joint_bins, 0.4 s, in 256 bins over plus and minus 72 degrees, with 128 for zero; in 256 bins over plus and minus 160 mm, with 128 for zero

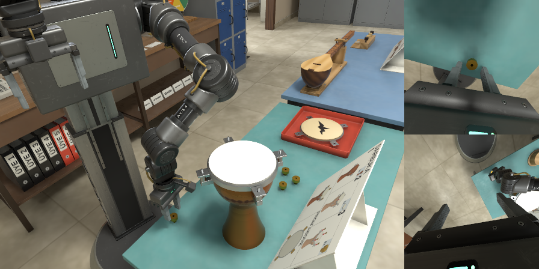R joints 136 25 -95 129 -73 41 -161, 360 -143 545, 0 0 -100, 0 100 0, 110. L joints 74 -1 -125 93 -56 -17 24, 385 39 50, 0 0 -100, 35 -94 0, 44. Torso joints 802. Base. Camera 989 -205 780, -69 45 -57, 60 79 -10

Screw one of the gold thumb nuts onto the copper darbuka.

128 128 128 128 128 128 128 255 124 128 129 123 129 127 133 101 128 128 128 128
